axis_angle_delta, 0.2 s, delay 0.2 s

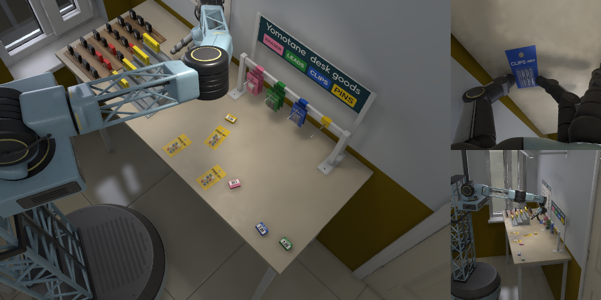R 722 483 865, -2 19 -98, -100 6 3, 40, tips 0 -33 175, 30 124 158, 0 30 178, -30 125 157. Base. Camera 303 -620 2087, 23 45 -86, 92 -39 4

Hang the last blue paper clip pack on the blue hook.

position: -0.1 0.0 0.2; gripper: 3.5; thumb: 0.0 0.4 0.0; index: 0.0 0.1 -0.1; middle: 0.0 -0.4 0.0; ring: 0.0 0.0 0.0
base: 0.0 0.0 0.0
